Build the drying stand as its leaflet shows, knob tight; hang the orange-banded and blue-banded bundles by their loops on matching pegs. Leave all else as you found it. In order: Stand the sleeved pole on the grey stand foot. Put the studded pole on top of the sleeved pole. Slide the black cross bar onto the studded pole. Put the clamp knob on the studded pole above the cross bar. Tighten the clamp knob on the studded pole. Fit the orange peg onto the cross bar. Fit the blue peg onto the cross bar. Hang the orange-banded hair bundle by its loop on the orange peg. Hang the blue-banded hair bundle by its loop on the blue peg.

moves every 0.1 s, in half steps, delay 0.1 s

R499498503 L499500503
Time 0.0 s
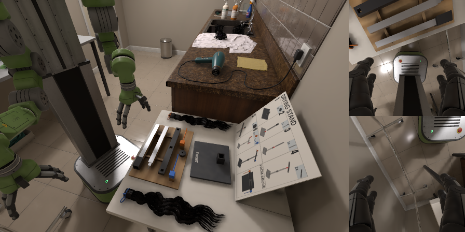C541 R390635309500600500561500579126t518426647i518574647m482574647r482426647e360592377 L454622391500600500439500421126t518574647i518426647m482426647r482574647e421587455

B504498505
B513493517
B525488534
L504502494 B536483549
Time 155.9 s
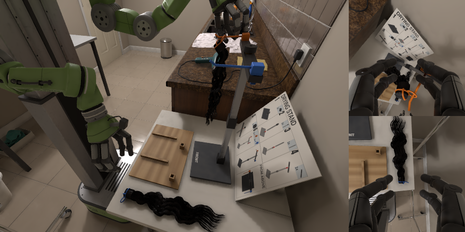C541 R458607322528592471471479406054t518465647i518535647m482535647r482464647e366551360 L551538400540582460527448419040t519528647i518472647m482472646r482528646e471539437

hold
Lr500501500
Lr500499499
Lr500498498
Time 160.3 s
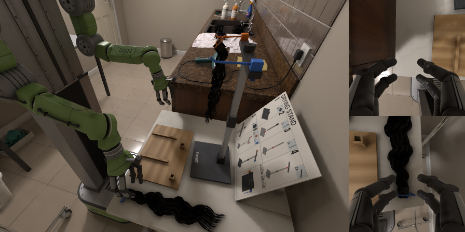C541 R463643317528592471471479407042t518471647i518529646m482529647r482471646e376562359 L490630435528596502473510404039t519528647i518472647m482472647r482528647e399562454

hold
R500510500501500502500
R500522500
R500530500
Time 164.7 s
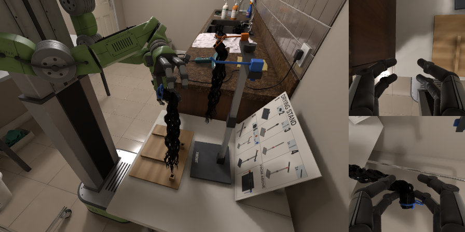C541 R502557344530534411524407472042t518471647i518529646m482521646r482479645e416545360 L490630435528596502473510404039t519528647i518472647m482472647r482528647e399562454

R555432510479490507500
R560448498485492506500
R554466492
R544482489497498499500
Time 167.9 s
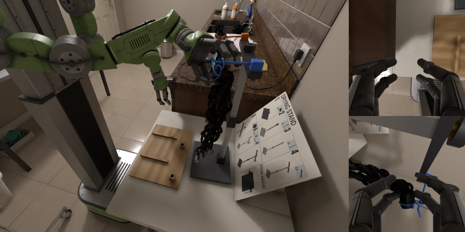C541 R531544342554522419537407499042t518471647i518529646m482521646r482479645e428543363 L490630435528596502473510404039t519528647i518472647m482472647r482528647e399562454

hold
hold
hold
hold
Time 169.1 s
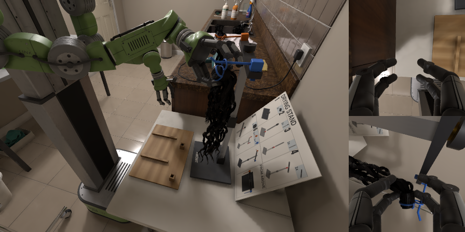C541 R532545342556522420537407500042t518471647i518529646m482521646r482479645e427544362 L490630435528596502473510404039t519528647i518472647m482472647r482528647e399562454

hold
hold
hold
hold
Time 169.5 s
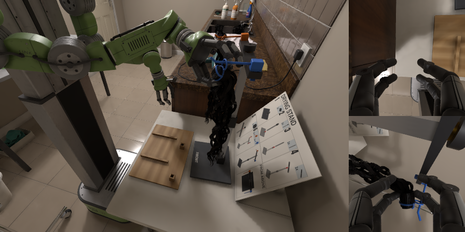C541 R532545342556522420537407500042t518471647i518529646m482521646r482479645e427544362 L490630435528596502473510404039t519528647i518472647m482472647r482528647e399562454

Rt500501500i500499500m500491497r500509497
Rm500512500r500488500
Rm500512499r500488499
Rm500512499r500488499
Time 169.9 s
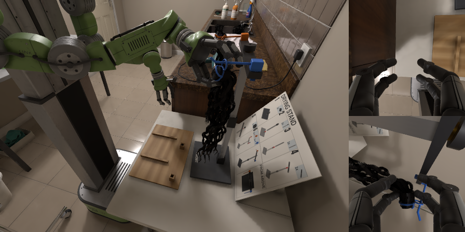C541 R532545342556522420537407500040t518472647i518528646m482524646r482474645e427544362 L490630435528596502473510404039t519528647i518472647m482472647r482528647e399562454

Rm500505500r500494500
Rm500498501r500502501
Rm500496501r500505502
Rm500496501r500506501
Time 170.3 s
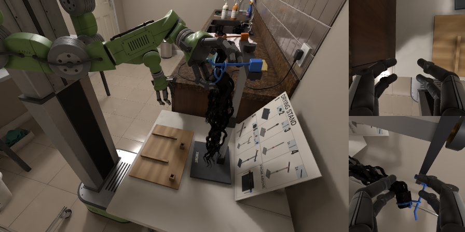C541 R532545342556522420537407500040t518472647i518528646m482531646r482467645e427544362 L490630435528596502473510404039t519528647i518472647m482472647r482528647e399562454

Rr500504501
hold
hold
hold
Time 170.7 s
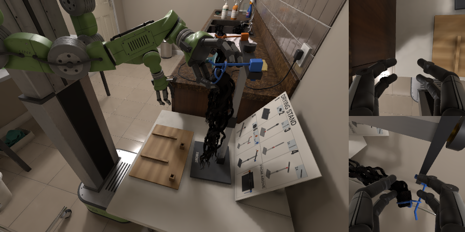C541 R532545342556522420537407500040t518472647i518528646m482528646r482471647e427544362 L490630435528596502473510404039t519528647i518472647m482472647r482528647e399562454

R497498499
hold
hold
hold
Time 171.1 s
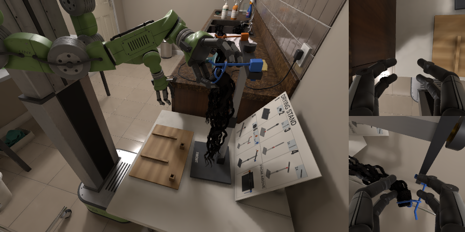C541 R532545342556522420537407500040t518472647i518528646m482528646r482472647e427544362 L490630435528596502473510404039t519528647i518472647m482472647r482528647e399562454

hold
hold
hold
hold
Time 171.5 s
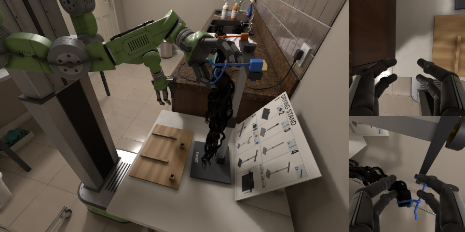C541 R532545342556522420537407500040t518472647i518528646m482528646r482472647e427544362 L490630435528596502473510404039t519528647i518472647m482472647r482528647e399562454

hold
hold
hold
hold
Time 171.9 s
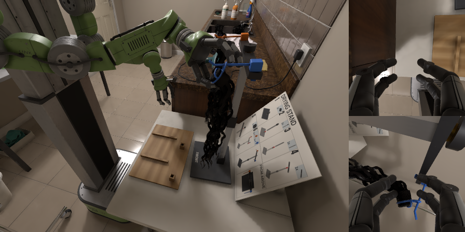C541 R532545342556522420537407500040t518472647i518528646m482528646r482472647e427544362 L490630435528596502473510404039t519528647i518472647m482472647r482528647e399562454

hold
hold
hold
hold
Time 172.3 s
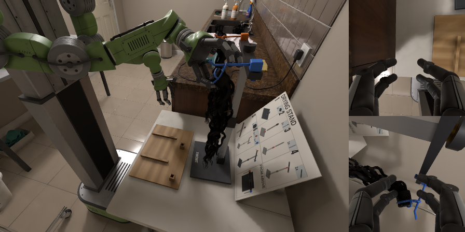C541 R532545342556522420537407500040t518472647i518528646m482528646r482472647e427544362 L490630435528596502473510404039t519528647i518472647m482472647r482528647e399562454

hold
hold
hold
hold
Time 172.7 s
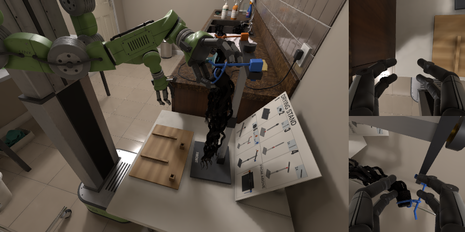C541 R532545342556522420537407500040t518472647i518528646m482528646r482472647e427544362 L490630435528596502473510404039t519528647i518472647m482472647r482528647e399562454

hold
hold
R486494516
R471490535
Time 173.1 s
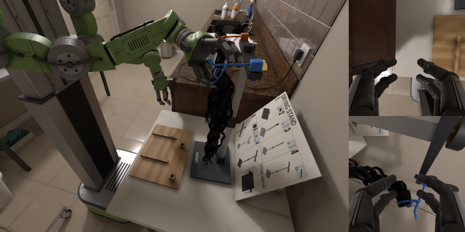C541 R532545342556522420537407500040t518472647i518528646m482528646r482472647e427544362 L490630435528596502473510404039t519528647i518472647m482472647r482528647e399562454

R454492546
R442500548
R434516538
R431528527
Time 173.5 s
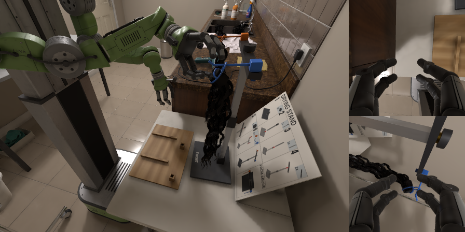C541 R521544352556522421537407500040t518472647i518528646m482528646r482472647e422544363 L490630435528596502473510404039t519528647i518472647m482472647r482528647e399562454

R433534519
R439532513
R453526509
R465520507
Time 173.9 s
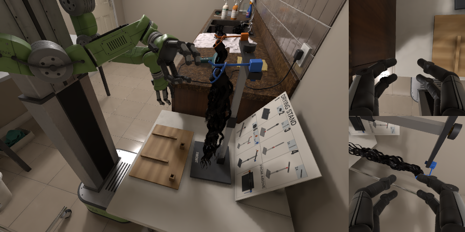C541 R508551356557522421537407500040t518472647i518528646m482528646r482472647e413546360 L490630435528596502473510404039t519528647i518472647m482472647r482528647e399562454

R479512504
hold
hold
hold
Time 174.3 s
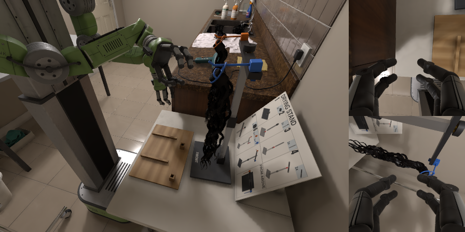C541 R504553357556522420537407500040t518472647i518528646m482528646r482472647e410546358 L490630435528596502473510404039t519528647i518472647m482472647r482528647e399562454

hold
hold
R500500500
hold
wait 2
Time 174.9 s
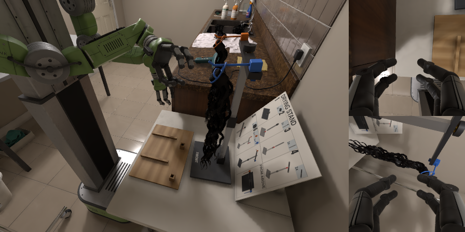C541 R505553357556522420537407500040t518472647i518528646m482528646r482472647e411546359 L490630435528596502473510404039t519528647i518472647m482472647r482528647e399562454

hold
R497500499
hold
hold
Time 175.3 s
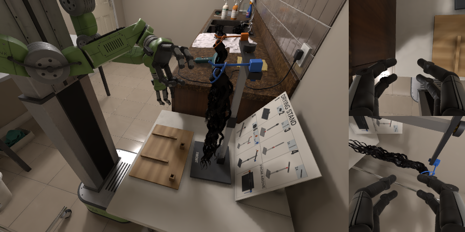C541 R505553357556522420537407500040t518472647i518528646m482528646r482472647e411546358 L490630435528596502473510404039t519528647i518472647m482472647r482528647e399562454

hold
hold
hold
hold
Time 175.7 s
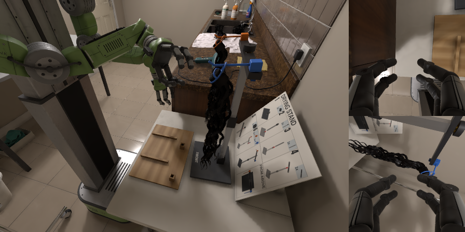C541 R505553357556522420537407500040t518472647i518528646m482528646r482472647e411546358 L490630435528596502473510404039t519528647i518472647m482472647r482528647e399562454

done
